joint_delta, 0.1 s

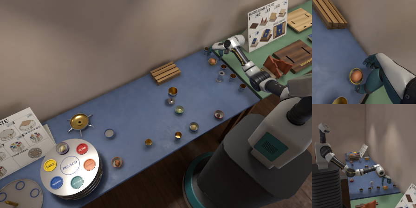R joints 44 26 60 35 -70 -27, 622 -431 77, 0 -1 -100, 98 22 0, 71, tips 15 4 124, 21 90 126, 4 90 126, -13 91 121, -27 90 109. Torso joints 342. Base. Camera 71 666 1268, 38 -36 -85, -67 -74 2

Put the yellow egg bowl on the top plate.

R498495480500519490500t500500500i499500500m500500500r500500500l500503499 B500500500
